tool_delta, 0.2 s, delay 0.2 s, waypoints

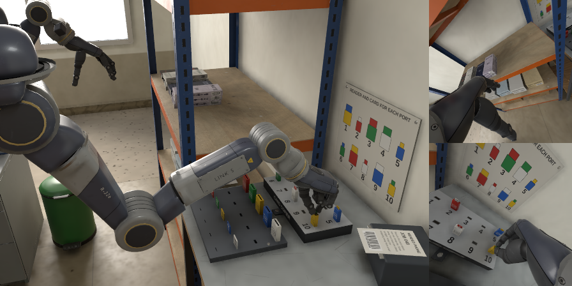R 225 521 701, 8 100 3, 97 -8 21, 0, tips 15 41 124, 16 55 125, 7 45 62, -10 42 56, -22 42 51. L -377 324 1111, 0 100 0, -85 0 -52, 96, tips 15 12 123, 21 -106 124, 4 -106 125, -13 -107 122, -28 -104 102. Base. Camera 583, -1 44 90, 100 2 0

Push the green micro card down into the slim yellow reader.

R500501500500500500503t500493500i499506500m500500502r500499502l500500500 L500500500500500500500 B500500500
